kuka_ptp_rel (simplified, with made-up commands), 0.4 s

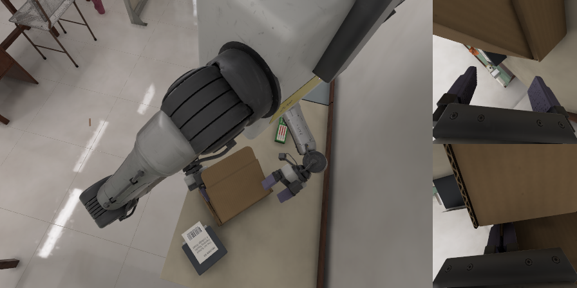R joints -19 42 -86 98 -87 -96 129, 64 -243 108, 95 -18 -26, 19 98 2, 2. L joints -20 0 -25 105 -133 76 145, 207 -55 131, -13 -81 -57, 71 32 -63, 88. Torso joints 583. Base. Camera 176 -351 923, -28 30 -91, 66 75 4

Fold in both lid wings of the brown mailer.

R: PTP_REL {A1 0.07, A2 0.04, A3 0.04, A4 0.06, A5 0.03, A6 0.05, A7 -0.03}
R: GRIP(0.0)
L: PTP_REL {A1 0.53, A2 -1.69, A3 -1.56, A4 -5.20, A5 -1.15, A6 -1.87, A7 -0.96}
